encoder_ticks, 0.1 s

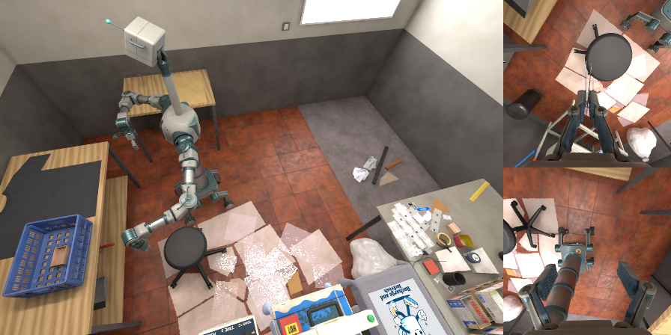R joints 76 49 -75 131 85 -97 79, 350 -160 705, 0 3 -100, 2 -100 -3, 96. L joints 66 76 -56 69 81 -98 -69, 437 641 718, -1 0 -100, -87 -49 1, 5. Torso joints 404. Base. Camera 92 1148 2041, -28 -47 -84, -89 45 5
2918,2610,1193,3543,3017,943,2952,96,2804,2912,1414,2836,2967,934,1258,5,404,0,0,2048

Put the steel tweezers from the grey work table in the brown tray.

2917,2611,1193,3543,3017,943,2951,96,2805,2912,1414,2838,2967,934,1260,0,404,60,2,2020
